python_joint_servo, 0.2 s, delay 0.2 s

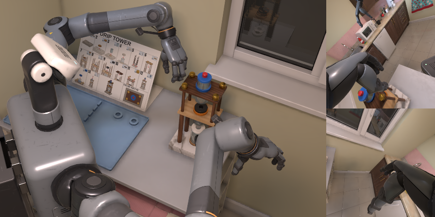R joints 79 94 -65 133 75 -69 64, 541 -223 1336, 0 0 -100, 100 0 0, 96, tips 17 -13 122, 29 106 123, 6 107 125, -18 107 121. L joints 35 78 -19 107 115 -80 -46, 522 277 1259, 0 -1 -100, -18 98 -1, 36, tips 17 -21 124, 26 -73 124, 6 -73 125, -13 -40 67. Torso joints 867. Base. Camera -14 -780 2315, 30 62 -72, 91 -40 3
right.servo_j([1.374, 1.641, -1.135, 2.314, 1.301, -1.200, 1.114])
right.gripper.move(0.096)
right.move_thumb(0.017, -0.013, 0.122)
right.move_index(0.029, 0.106, 0.123)
right.move_middle(0.006, 0.107, 0.125)
right.move_ring(-0.018, 0.107, 0.121)
left.servo_j([0.616, 1.358, -0.330, 1.860, 2.000, -1.405, -0.804])
left.gripper.move(0.036)
left.move_thumb(0.017, -0.021, 0.124)
left.move_index(0.026, -0.073, 0.124)
left.move_middle(0.006, -0.073, 0.125)
left.move_ring(-0.013, -0.040, 0.067)
torso.move(0.867)
base.move(0.000, 0.000, 0.000)

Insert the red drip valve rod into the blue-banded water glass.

right.servo_j([1.368, 1.640, -1.140, 2.316, 1.290, -1.195, 1.119])
left.servo_j([0.506, 1.445, -0.258, 1.956, 2.065, -1.354, -0.802])
left.move_ring(-0.013, -0.040, 0.066)
torso.move(0.870)
